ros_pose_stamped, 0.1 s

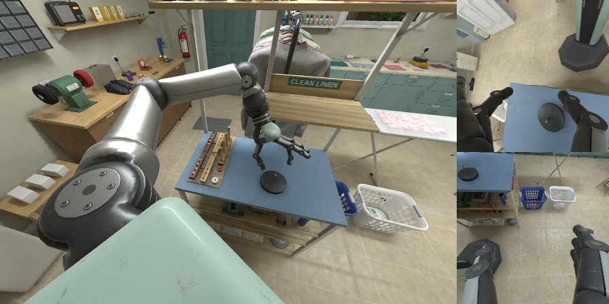R 308 -574 1181, 63 27 -73, 49 -86 11, 126, tips 0 -75 145, 23 74 147, 0 74 147, -23 74 147. L 484 159 1200, -14 -62 -77, -44 73 -51, 76, tips 0 52 145, 23 -102 129, 0 -41 147, -23 -102 129. Base. Head 42 46. Camera 113 53 1614, 52 47 -72, 67 -74 0
right_pose: {position: {x: 0.3082, y: -0.5739, z: 1.1811}, orientation: {x: -0.894, y: -0.258, z: -0.363, w: 0.044}}
right_gripper: {position: 0.1261}
right_thumb: {thumb_x: 0.0000, thumb_y: -0.0753, thumb_z: 0.1451}
right_index: {index_x: 0.0230, index_y: 0.0736, index_z: 0.1467}
right_middle: {middle_x: 0.0000, middle_y: 0.0736, middle_z: 0.1467}
right_ring: {ring_x: -0.0230, ring_y: 0.0736, ring_z: 0.1467}
left_pose: {position: {x: 0.4844, y: 0.1594, z: 1.1995}, orientation: {x: 0.195, y: -0.921, z: 0.308, w: 0.141}}
left_gripper: {position: 0.0758}
left_thumb: {thumb_x: 0.0000, thumb_y: 0.0522, thumb_z: 0.1450}
left_index: {index_x: 0.0230, index_y: -0.1024, index_z: 0.1287}
left_middle: {middle_x: 0.0000, middle_y: -0.0413, middle_z: 0.1468}
left_ring: {ring_x: -0.0230, ring_y: -0.1023, ring_z: 0.1287}
base: {forward: 0.0000, left: 0.0000, turn_left: 0.000}
head: {pan: 0.733, tilt: 0.800}

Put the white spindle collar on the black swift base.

right_pose: {position: {x: 0.3082, y: -0.5739, z: 1.1810}, orientation: {x: -0.894, y: -0.258, z: -0.363, w: 0.044}}
left_pose: {position: {x: 0.4751, y: 0.1840, z: 1.1730}, orientation: {x: 0.074, y: -0.965, z: 0.240, w: 0.073}}
left_gripper: {position: 0.0624}
left_thumb: {thumb_x: 0.0000, thumb_y: 0.0432, thumb_z: 0.1450}
left_index: {index_x: 0.0230, index_y: -0.1024, index_z: 0.1286}
left_middle: {middle_x: 0.0000, middle_y: -0.0363, middle_z: 0.1468}
left_ring: {ring_x: -0.0230, ring_y: -0.1024, ring_z: 0.1286}
head: {pan: 0.732, tilt: 0.800}
